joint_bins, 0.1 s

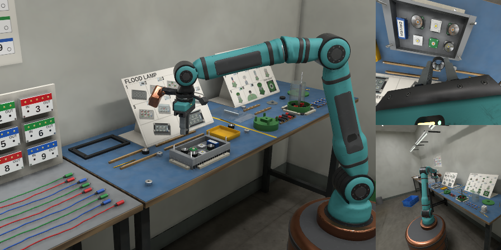R joints -47 12 90 0 77 25, 550 527 108, 0 1 -100, -37 93 1, 29. Base. Camera -501 1696 730, 62 -70 -36, -75 -66 1

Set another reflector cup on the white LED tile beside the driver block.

129 124 137 127 123 122 0 128 128 128
